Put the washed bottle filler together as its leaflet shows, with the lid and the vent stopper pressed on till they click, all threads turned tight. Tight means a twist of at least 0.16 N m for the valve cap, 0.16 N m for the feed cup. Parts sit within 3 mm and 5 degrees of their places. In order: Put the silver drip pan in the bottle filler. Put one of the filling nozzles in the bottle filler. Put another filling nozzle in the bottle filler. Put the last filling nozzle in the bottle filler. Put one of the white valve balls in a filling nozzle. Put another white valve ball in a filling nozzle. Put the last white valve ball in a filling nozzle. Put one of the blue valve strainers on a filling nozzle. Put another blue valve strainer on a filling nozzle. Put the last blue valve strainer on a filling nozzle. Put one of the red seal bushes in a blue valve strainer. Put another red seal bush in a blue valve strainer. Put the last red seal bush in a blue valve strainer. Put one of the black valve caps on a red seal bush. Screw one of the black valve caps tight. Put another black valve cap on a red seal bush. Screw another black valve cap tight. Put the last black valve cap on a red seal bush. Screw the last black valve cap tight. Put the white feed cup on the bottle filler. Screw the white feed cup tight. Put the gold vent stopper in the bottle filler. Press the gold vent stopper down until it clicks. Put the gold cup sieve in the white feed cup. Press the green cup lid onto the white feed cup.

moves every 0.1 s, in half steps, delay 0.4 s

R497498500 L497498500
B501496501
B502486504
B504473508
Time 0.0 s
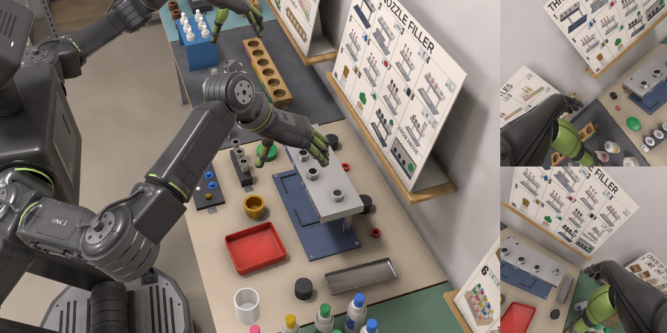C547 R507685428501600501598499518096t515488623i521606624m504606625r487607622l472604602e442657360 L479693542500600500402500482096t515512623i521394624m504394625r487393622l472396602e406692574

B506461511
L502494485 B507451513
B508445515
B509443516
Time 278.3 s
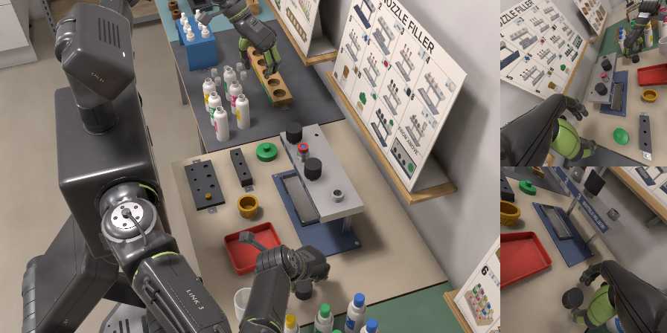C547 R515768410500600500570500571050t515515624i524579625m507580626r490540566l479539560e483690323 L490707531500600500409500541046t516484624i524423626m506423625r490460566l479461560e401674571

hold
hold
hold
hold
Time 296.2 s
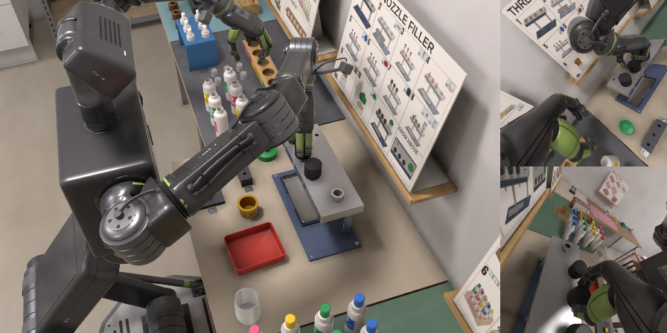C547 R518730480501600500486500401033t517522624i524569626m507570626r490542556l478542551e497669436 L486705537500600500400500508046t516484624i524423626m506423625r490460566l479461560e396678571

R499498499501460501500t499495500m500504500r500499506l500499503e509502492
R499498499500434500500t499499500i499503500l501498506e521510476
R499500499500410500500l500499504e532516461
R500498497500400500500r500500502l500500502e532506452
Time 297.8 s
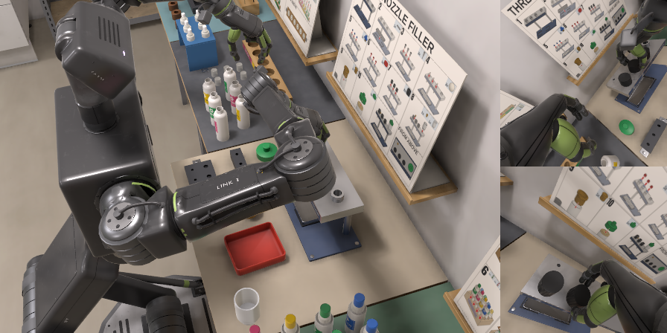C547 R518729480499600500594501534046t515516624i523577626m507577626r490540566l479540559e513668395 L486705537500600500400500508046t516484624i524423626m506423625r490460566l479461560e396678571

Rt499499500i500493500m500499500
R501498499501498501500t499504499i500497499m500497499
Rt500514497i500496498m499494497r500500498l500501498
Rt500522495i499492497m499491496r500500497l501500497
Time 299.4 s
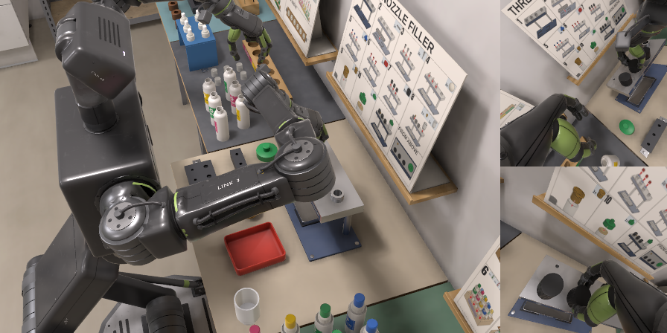C547 R519730480499600500600501491033t515521624i524568625m507569625r490541558l479541553e510669410 L486705538500600500400500508046t516484624i524423626m506423625r490460566l479461560e396678571

R496496496499606499500t503522494m499489496r499501499l500500499e460486563
R496496496499608499500e455480561
R496496496500604497500e459484553
R496494498501570499500
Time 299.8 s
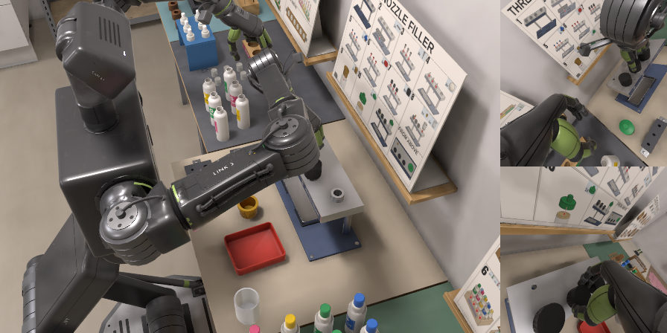C547 R519730480499600500555501417033t516521624i524568625m507570626r490542557l478542551e504672426 L486705538500600500400500508046t516484624i524423626m506423625r490460566l479461560e396678571

R496494498501528499500e488500516
R497496497i498488497m500488496
hold
Rt501518496i498490498m500490497
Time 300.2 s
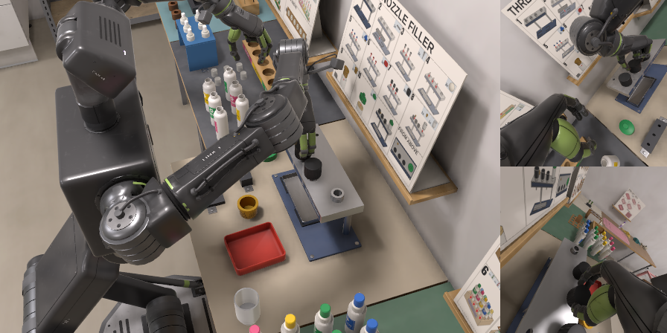C547 R518730480501600500492500400032t517522624i524569625m506570626r490543556l478542551e497669435 L486705538500600500400500508046t516484624i524423626m506423625r490460566l479461560e396678571

R497496497500502500500t500508499i499496499m500496499
Rt500499500i500501500m500501500
Rt500497500i500503500m500503500
Rt500496500i500504500m500504500
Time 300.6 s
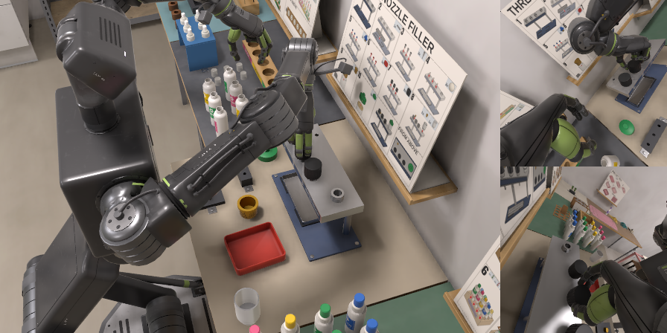C547 R518730480501600500486501401033t517522624i524569625m506570626r490543556l478542551e497669436 L486705537500600500400500508046t516484624i524423626m506423625r490460566l479461560e396678571

R496498498500484500500t499495500i500507500m500506500r500500503l500499503
R499500499501466501500t499497500i500505500m500504500r500499504e507502496
R500498497500440503500t499499500r500498507l501498506e520510480
R500500497500414500500m500500499l501499503e532516464
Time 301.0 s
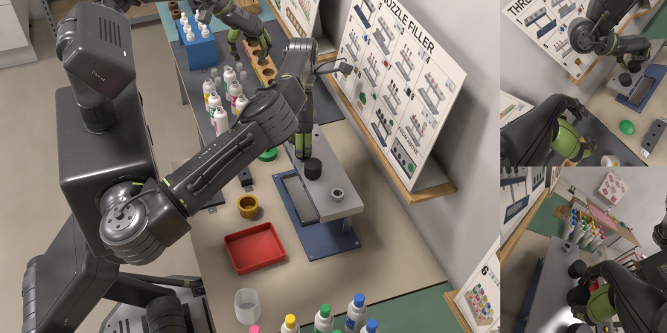C547 R518730480501600500486500401038t517519624i524572626m506573626r490543556l478542551e497669436 L486705538500600500400500508046t516484624i524423626m506423625r490460566l479461560e396678571

R499498499501402499500t499501500r500501503l500500503e534510454
R499498499503400500500r500500502l500500502e530498449
R497500497501400501500r500500502e530498444
R497498497500400500500r500499502
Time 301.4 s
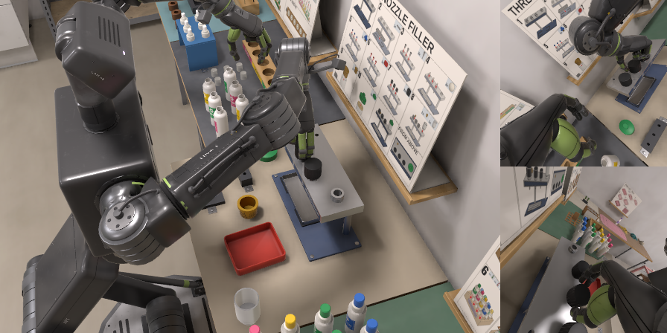C547 R518730480500600500528500404046t516516625i524577626m506576626r490541563l478540556e501670431 L486705538500600500400500508046t516484624i524423626m506423625r490460566l479461560e396678571

R499498499500400500500l501500501
R499498499500400500500
R497498497501400501500
R499498496501400501500l500499501
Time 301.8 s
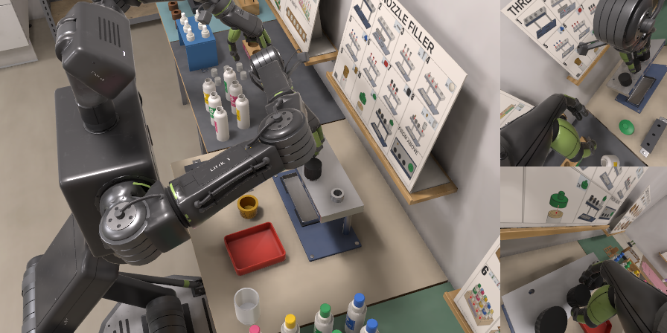C547 R518730480500600501586501449045t515517625i524577626m506577625r490541565l478540558e507669418 L486705537500600500400500508046t516484624i524423626m506423625r490460566l479461560e396678571

R499500496501400501500
R497500497501400501500t500504500i500496500m500497500
R499498499501402501500t500505500i500494500m500495500
R500498500501406501500t500505500i500494500
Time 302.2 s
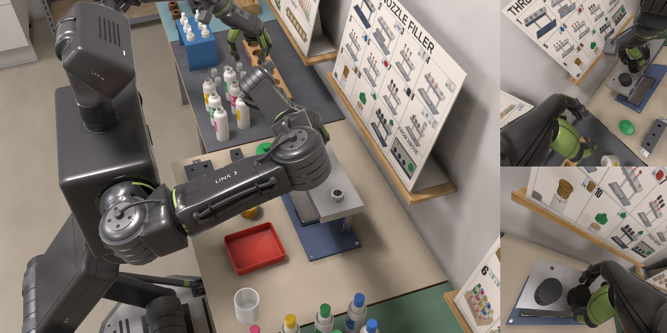C547 R518730480499600500599500512045t515517625i524577626m506577625r490540566l479540559e512667401 L486705538500600500400500508046t516484624i524423626m506423625r490460566l479461560e396678571

R501498501501432501500t500505500i500494500m500495500e501508465
R503498500501470501500t499500500i500494500m500496501
Ri500494499m500501500
R503498497501502501500t499505499i499498499m500499499
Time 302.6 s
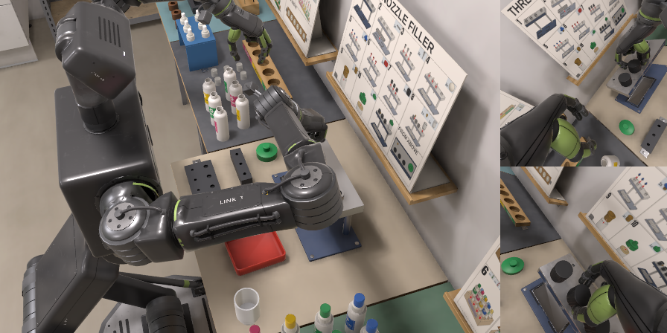C547 R518730480500600499558501581037t516520625i524572626m506573625r490540566l478539560e514671385 L486705537500600500400500508046t516484624i524423626m506423625r490460566l479461560e395678571

Rt500515497i499496499m500495498r500500498l501501498
R502498496500502500500t500523495i499492498m500491498r500500497
R500500497500530500500t500525493i499489497m499491497l501501497e503512516
R503500497500572500500t500524494m499490497r500500497
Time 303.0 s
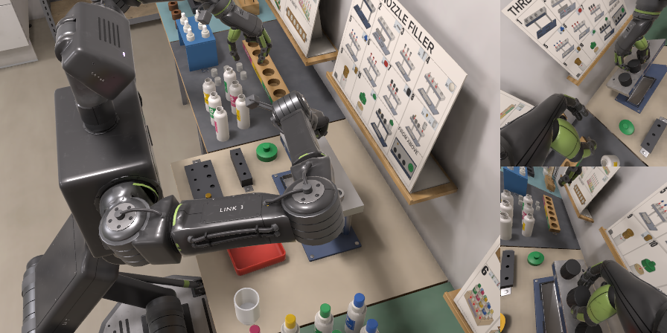C547 R518730481500600500547501588036t516518625i524568626m506571625r490540566l478539560e514671383 L486705538500600500400500508046t516484624i524423626m506423625r490460566l479461560e396678571

R503498497500598500500i498489497r500500497l500500498
R504498496499606499500l500500498
R504498496499608499500r500500497l500500498
R503498495499608499500
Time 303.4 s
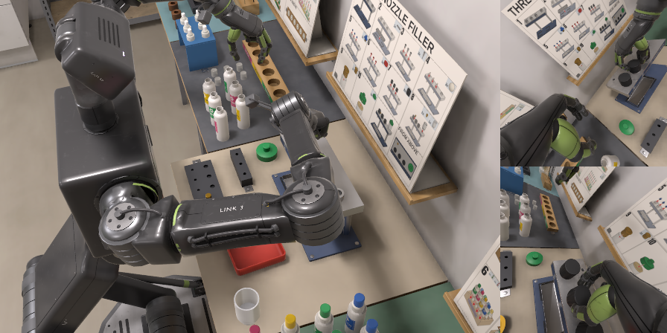C547 R518730480499600500567501574032t516522624i525568625m506570625r490540563l479540557e514672386 L486705537500600500400500508046t516484624i524423626m506423625r490460566l479461560e396678571

R502498493499608499500r500501497l500501498
R500498494499608499500
R499496493499608499500
R497496494499606499500r500501498l500501498
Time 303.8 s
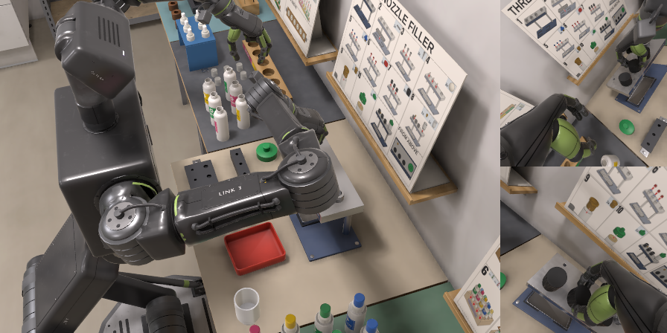C547 R518730481499600501599501515032t516521625i524567625m506570625r490540560l479540554e512669404 L486705538500600500400500507046t516484624i524423626m506423625r490460566l479461560e396678571

R497498494499606499500e468512569
R495498494500606500500e461490564
R495496494500606500500r500502499e457478560
R493498495500604500500e459486556
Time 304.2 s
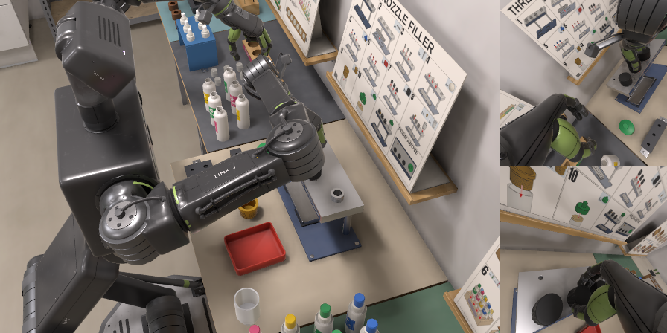C547 R519730480500600501579501439032t516521624i524567625m506570625r490541558l478541553e506672422 L486705538500600500400500508046t516484624i524423626m506423625r490460566l479461560e396678571

R495496497500578500500e469494541
R496496498500536500500
hold
hold
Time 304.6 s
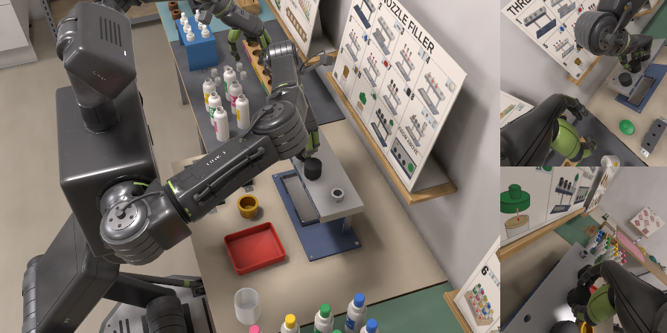C547 R519730480500600500502500400032t516521624i525567625m506570625r490543556l478542551e498669434 L486705538500600500400500508046t516484624i524423626m506423625r490460566l479461560e396678571

Rt501521494
R496496498501500501500t501510498i499495499m500495498
R495496497501502501500t500499500i500501500m500501500
Rt500498500i500502500m500502500
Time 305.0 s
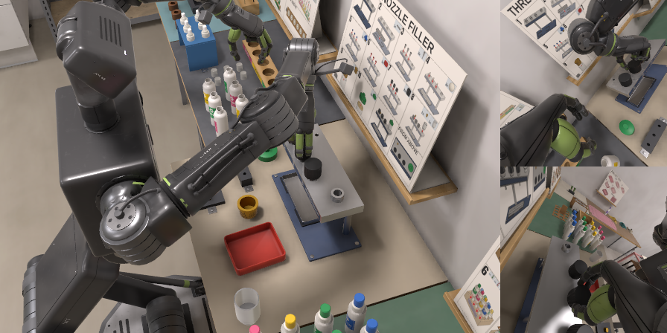C547 R519730480501600500486500401032t516522624i525568625m506570625r490543555l478542551e497669436 L486705537500600500400500508046t516484624i524423626m506423625r490460566l479461560e396678571

R496498498500494500500t499496500i500504500m500504500
R497498500500478500500t499495500i499508500m500506500r500498502l500499502
R497500500500460500500t499496500i499508500m500504500r500499504l500499503e506502489
R500500497501432501500t499499500i499504500r500498507l501498506e524510473
